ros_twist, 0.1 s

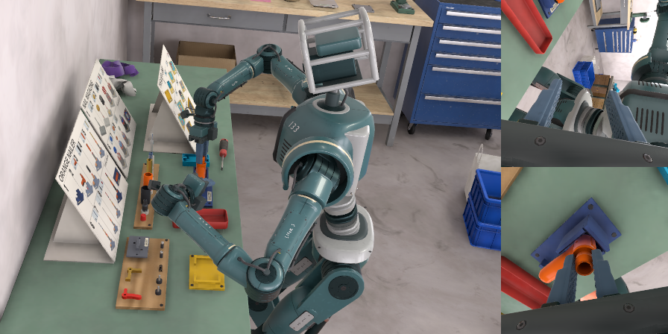R 400 -231 907, -3 12 -99, -34 -94 -10, 20. L 336 173 1028, -32 -87 -37, -39 -23 89, 55. Base. Camera 168 1683 1961, 3 -87 -48, -99 -9 11

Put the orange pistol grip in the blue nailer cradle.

right_twist: {linear: {x: -0.001, y: 0.013, z: 0.040}, angular: {x: -0.34, y: -0.06, z: -0.05}}
right_gripper: {position: 0.000}
left_twist: {linear: {x: 0.000, y: 0.000, z: 0.000}, angular: {x: 0.00, y: 0.00, z: 0.00}}
left_gripper: {position: 0.055}
cmd_vel: {linear: {x: 0.000, y: 0.000}, angular: {z: 0.00}}
